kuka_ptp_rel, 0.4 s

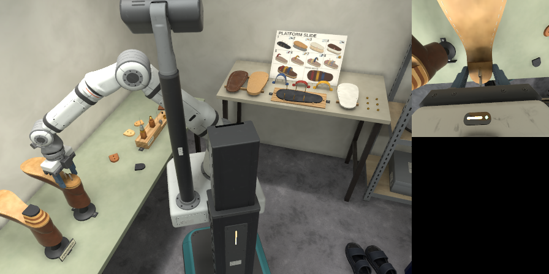R joints -90 34 91 0 55 28, 55 580 216, -1 0 -100, 89 -46 -1, 56. Torso joints 516. Base. Camera -762 141 1037, 75 -8 -66, -15 -99 -5

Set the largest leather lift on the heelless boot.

PTP_REL {A1 -0.05, A2 0.09, A3 0.23, A4 0.06, A5 -0.54, A6 -0.01}
GRIP(72.4)
